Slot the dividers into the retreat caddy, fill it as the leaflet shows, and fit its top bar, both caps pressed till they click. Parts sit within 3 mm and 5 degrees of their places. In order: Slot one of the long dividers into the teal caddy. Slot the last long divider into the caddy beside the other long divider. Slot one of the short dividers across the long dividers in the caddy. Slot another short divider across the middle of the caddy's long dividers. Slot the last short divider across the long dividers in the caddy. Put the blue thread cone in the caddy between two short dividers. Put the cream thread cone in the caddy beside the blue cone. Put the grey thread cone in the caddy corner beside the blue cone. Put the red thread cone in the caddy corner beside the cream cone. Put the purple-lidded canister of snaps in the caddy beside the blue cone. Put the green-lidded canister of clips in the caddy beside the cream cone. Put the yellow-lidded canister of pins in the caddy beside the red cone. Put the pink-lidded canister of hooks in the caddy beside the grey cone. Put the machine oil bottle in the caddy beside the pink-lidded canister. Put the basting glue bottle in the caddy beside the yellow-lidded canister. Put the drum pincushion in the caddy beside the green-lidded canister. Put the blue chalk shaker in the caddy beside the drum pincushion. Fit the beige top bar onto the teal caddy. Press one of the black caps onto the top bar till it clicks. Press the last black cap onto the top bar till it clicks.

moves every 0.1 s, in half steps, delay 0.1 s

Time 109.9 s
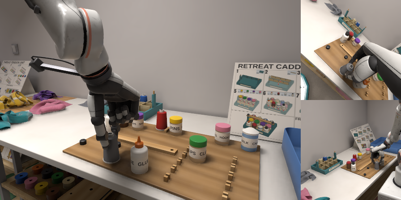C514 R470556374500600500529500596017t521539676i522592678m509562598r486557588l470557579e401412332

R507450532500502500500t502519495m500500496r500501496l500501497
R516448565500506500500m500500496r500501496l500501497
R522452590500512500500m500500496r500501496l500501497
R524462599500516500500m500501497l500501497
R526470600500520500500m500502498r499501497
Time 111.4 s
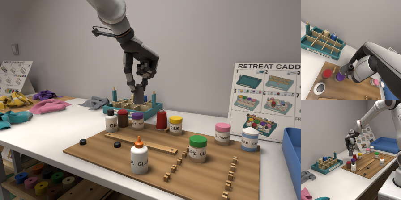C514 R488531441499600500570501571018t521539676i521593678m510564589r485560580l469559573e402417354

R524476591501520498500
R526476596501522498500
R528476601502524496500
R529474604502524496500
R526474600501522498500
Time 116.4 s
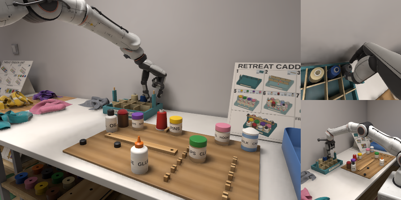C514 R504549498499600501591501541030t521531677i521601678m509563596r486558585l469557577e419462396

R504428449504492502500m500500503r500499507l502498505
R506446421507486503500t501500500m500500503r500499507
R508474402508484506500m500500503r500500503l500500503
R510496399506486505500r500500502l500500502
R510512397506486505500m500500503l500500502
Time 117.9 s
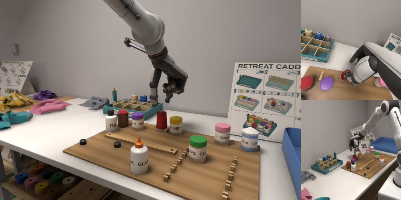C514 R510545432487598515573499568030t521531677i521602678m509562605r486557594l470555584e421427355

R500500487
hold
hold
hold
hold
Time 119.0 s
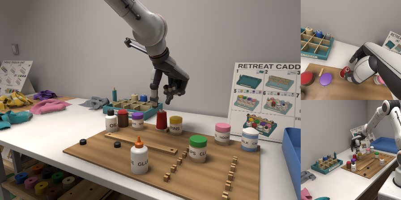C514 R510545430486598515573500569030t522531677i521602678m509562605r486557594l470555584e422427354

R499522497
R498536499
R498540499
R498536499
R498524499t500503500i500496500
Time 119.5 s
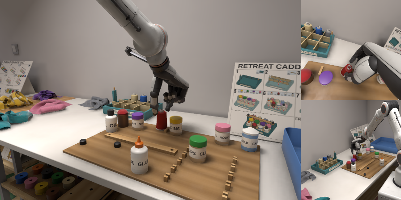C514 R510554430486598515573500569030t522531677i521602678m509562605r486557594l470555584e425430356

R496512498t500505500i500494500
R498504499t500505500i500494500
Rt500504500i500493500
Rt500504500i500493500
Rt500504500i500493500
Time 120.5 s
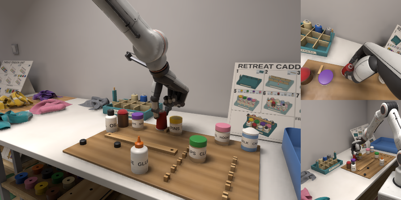C514 R511557430486598515573500569018t522537677i521591678m509561602r486557591l470556581e426431357

R496494498m500500495r500500496l501501497
R498480499m500500496r500501496l501501497
R497462503i503481494m500500496r500501496l500501497
R486446526m500500496r500501496l500501497
R471442553
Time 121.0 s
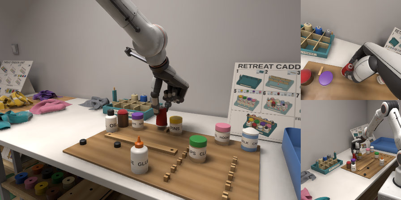C514 R510551431486598515573500568018t522538677i522591678m509562595r486558585l470558576e425430356

R459448574500502500500t501519495m500501496r500501496l500501497
R454456585
R452462590500502500500
R452466588t502520495m500501498r499502499l500501499
R452466590500502500500
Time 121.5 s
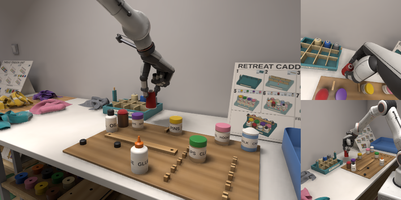C514 R499539453486598515574500567018t521538677i522591678m510563590r486559580l469559572e416426361

R451466592
R452468590502504501500
R451466592
R451466592503502499500
R452468588501502498500
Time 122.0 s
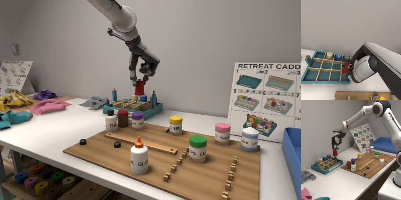C514 R485530481486598515576500565018t522538677i522591678m510564588r486560580l469560572e410429372

R451468592501504498500
R453466593
R454468589502502501500
R452466590502502501500
R455470583
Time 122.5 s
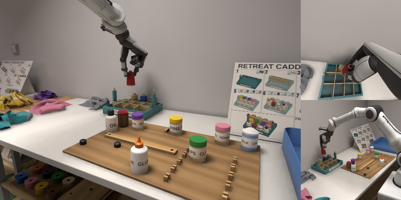C514 R472522506487598515577501563018t522538677i522591678m510564588r486560580l469560572e406437385

R459472580503502499500
R468478560
R479486536
R491490515
hold
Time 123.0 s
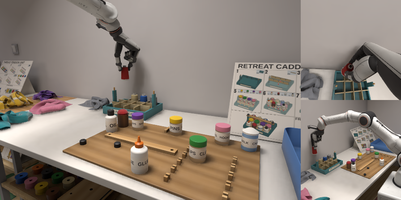C514 R465517520487598516578500562018t522538677i522591678m510564588r486560580l469560572e405445393

R501498498
hold
R499500497
R499510497
R498524499
R498544499
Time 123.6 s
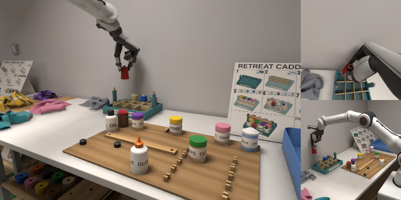C514 R465519521487598516578500563018t522538677i522591678m510564588r486560580l469560572e405445393

R499558497
R501564498500500500500
R501564498
R501566498
R499566497500500500500
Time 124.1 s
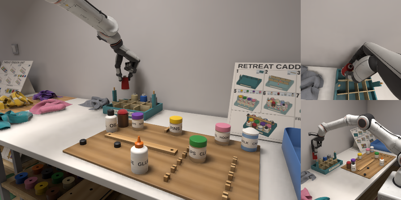C514 R465534521487598516578501563018t522538677i522591678m510564588r486560580l469560572e406448395

R500566496
R501560498500500500500
R501552498
R501540498500502500500
R499526497
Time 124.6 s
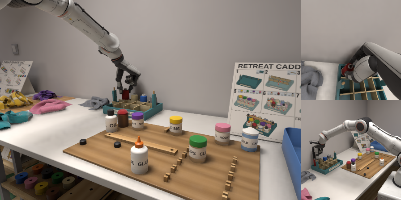C514 R465552521486598515578501563018t522538677i522591678m510564588r486560580l469560572e407455399

R499518497
hold
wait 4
R499500497t501510498i501491498
Rt501500500i500499500
R499502497t500499500i500501500
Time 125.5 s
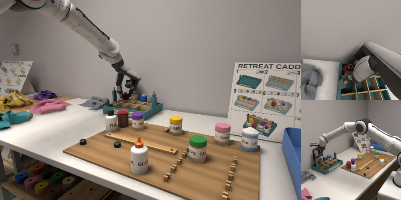C514 R465556521487598515578501562020t522537677i522592679m510564588r486560580l469560572e408457400

Rt500498500i500501500
R499500497t500498500i500502500
R499492497t500501500i500499500
R501476498t500496500i500506500m500500502r500499501l500499501
R501460494t500491500i500512500m500499508r500499502l501498505
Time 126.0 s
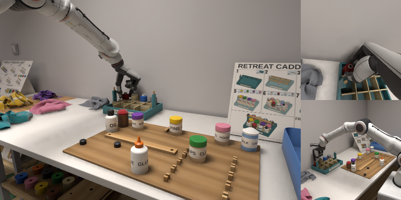C514 R465555520487598515578501562023t522535677i522594679m510564589r486560580l469559572e408456399

R506446472498502499500t500490500i500512500r500498509l500498504
R512442446498504499500t500495500m499500509r500500507l501498507
R518454418496510498500i500502499m499500508r500499504l500500505
R522476400493514497500m499499507r500500503l500501504
R524492396493516497500m500499505r500500503l501500502
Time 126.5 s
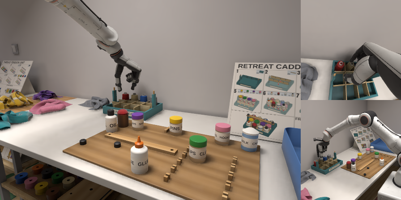C514 R469543504490598514582501557037t522526677i522606678m509562603r486558588l469557581e405440389

R523498394493516497500r500500503l501500502
R524502392491516496500r500500503
R522504396491516496500l500499502
R525504395491518496500r500499502
R525504393488518497500
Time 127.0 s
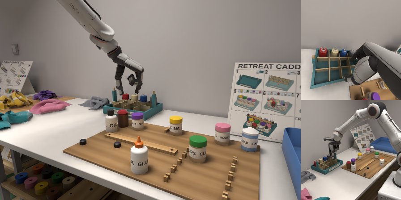C514 R475544476495599510590500543037t522526677i522606678m509562605r486558593l469556584e403428376

R525504395488518497500l501499501
R522504396491516496500
R525502395491516496500
R525504395490516498500
R522504400492514498500
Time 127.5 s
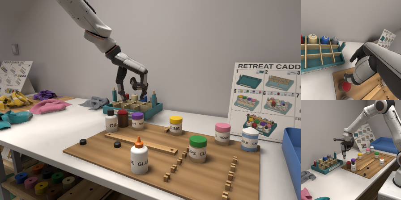C514 R481545450499600504595500530037t522526677i522606678m509562605r486557594l470555585e401422367

R521504406492512498500
R517502431
R510502454
R505498476498502499500
hold
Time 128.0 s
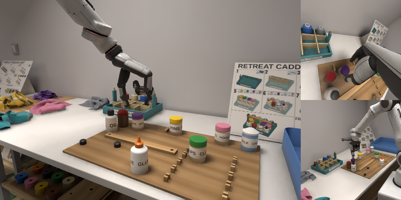C514 R486546431500600501597500524037t522526677i522606678m509562605r486557594l470555585e400418358

hold
R498500499
R498502499
R498510499
R500520500
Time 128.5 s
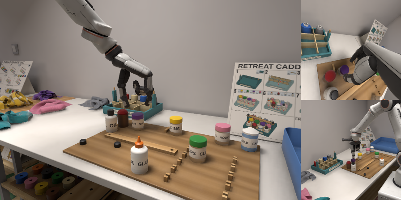C514 R486547431500600500597500523037t522526677i522606678m509562605r486557594l470555585e400418359

R500534500
R500540500500500500500
R499538497
R499526497t500504500i500498500
R499512497t500506500i500496500
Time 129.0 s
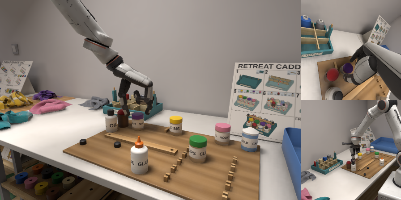C514 R486556431500600500597500523036t522527677i522606678m509562605r486557594l470555585e404421363

R498504499t500506500
Rt500505500i500496500
Rt499505500i499496500
Rt499504500
Rt500505500i500496500
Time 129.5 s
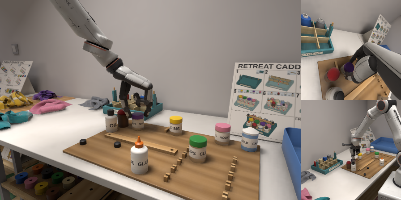C514 R486557431500600500597500523025t521535677i521601678m509561605r486557594l470555585e404421363

Rt500499500i500499500
Rt501506498i501494499m500500499r500500499l500500499
Rt501514496i501487497m500500496r500500496l501500496
Rt502520495i502482496m500500495
R499496497t501518496m500500495r500500496l501501496
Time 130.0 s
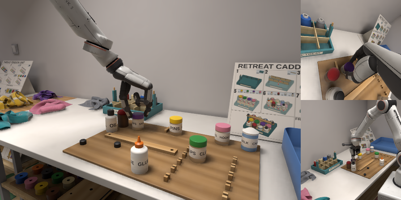C514 R486557431500600500597500523022t521537676i522599678m509562602r486557591l470556582e404421363

R498482499i502482496m500500495r500500496l501501496
R499464502m500500496r500500496
R498444519500504500500t502517496m500500496r500501496l500501497
R498436539500508500500m500500496r500501496l500501497
R495444568500514500500
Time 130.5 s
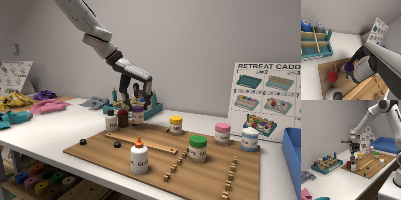C514 R486547436500600501598500520022t521537676i521599678m509562594r486557584l470557576e401419362

R494464590499522502500m500501496r500501496l500501497
R493482600499524502500
R495490601500524500500
R494490603501524498500m500502498r499502499l500501499
R493490600501522498500
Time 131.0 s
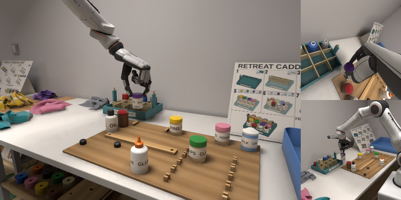C514 R485541462499600500600501498022t521537676i521599678m509563590r486559580l469559573e403430379

R495492597500522500500
R496492593500522500500r500502499
R497496582501518498500
R497500573501514498500
R496504560503510499500
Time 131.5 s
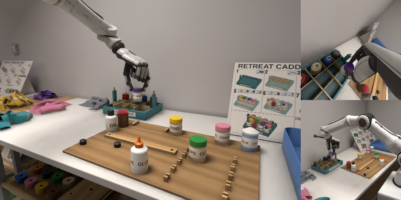C514 R483540486500600499598500479023t521537676i521599678m509564589r486561580l469559572e406452398

R498512543
R500512524503502499500
hold
R501498503
hold
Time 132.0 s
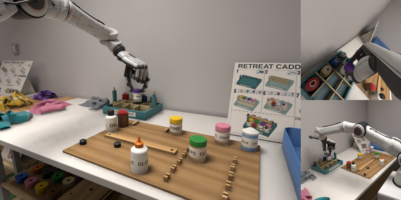C514 R483543493500600500597500476023t521537676i521599678m509564589r486561579l469559572e407462403

hold
hold
hold
R502496496
hold
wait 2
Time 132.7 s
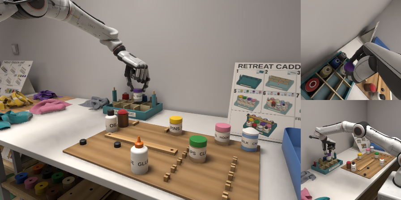C514 R483543493500600501597500476023t521537676i521599678m509564589r486561579l469559572e407462403

R499510497
R499522497
R499538497
R501544498
R499542497
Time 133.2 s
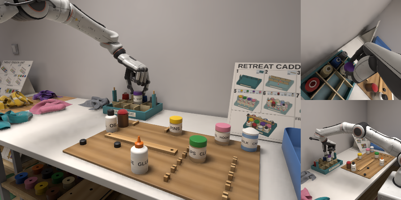C514 R483549493500600500597500476023t521537676i521599678m509564589r486561579l469559572e407464404

R499532497
R498520499
R498514499
hold
hold
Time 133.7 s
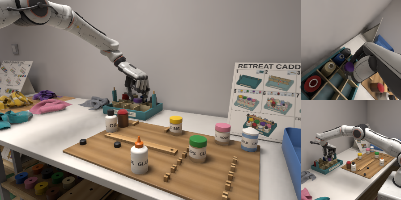C514 R483557493500600500597500476023t521537676i521599678m509564589r486561579l469559572e407466404

R501498498
hold
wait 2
R499500497t500509498i501491498
Rt500501500i500499500
Rt500499500i500501500
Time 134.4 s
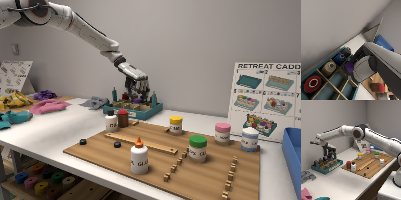C514 R483557493500600501597500476024t521536676i521599678m509564589r486561579l469559572e407466404

Rt500499500i500502500
Rt500498500i500502500
R501494498t500501500i500499500
R501478498t500493500i500505500m500499502r500499502l500499502
R500460496t500492500m500499508r500500505l500500504
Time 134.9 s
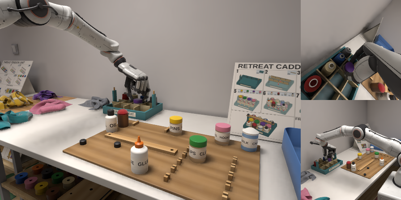C514 R483555493500600501597500476028t521534677i521602678m509564589r486561580l469559573e407466404

R503438484m500499508r500498505l500499505
R510424469m500500509r500497509l502496506
R521430446m500499508l501497507
R530448421m500499507r500499507
R537470407500502500500r500500503
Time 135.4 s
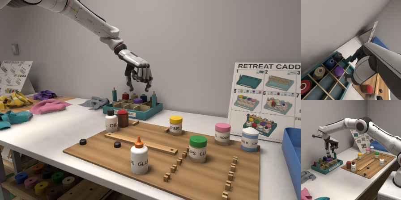C514 R487540485500600501597500476037t521527676i521606678m509562602r486557590l469555582e407454398

R538486403r500500502l501500502
R536498402m500500501r500500501
R537504400
R537506400497502501500
R537506400
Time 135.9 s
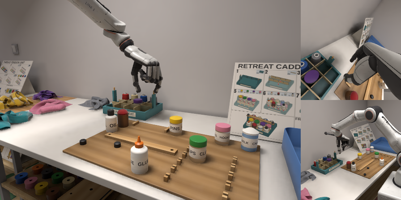C514 R498539456500600501597500475037t521527676i521607678m509562605r486557593l470556584e409434380

R539506401498502499500
R537506400
R536506404500502500500
R536506402500504500500
R536506402
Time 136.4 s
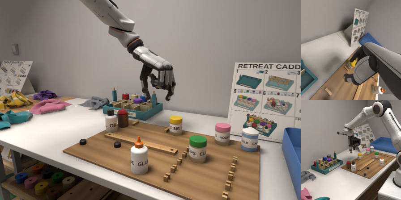C514 R508541429500600501596501474037t521526676i521607678m509562605r486557593l470556584e411427368

R537506400498502499500
R536506402
R539506401498502499500
R536506402
R536504402
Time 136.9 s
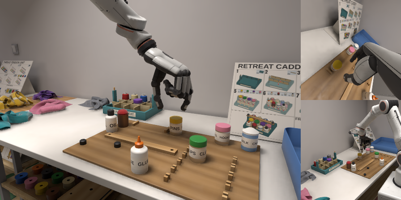C514 R518543406499600501596501473037t521527676i521607678m509562605r486557593l470556584e413424359

R536506402498502499500
R536506404
R534506408
R530502417499502497500
R521502439
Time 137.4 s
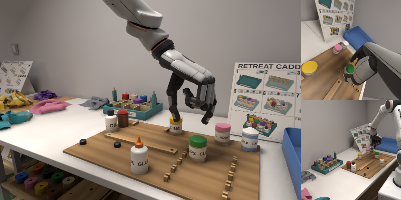C514 R529545378499600501596501472037t521527676i521607678m509562605r486557593l470556584e417422348

R515500458
R507500481
hold
hold
hold
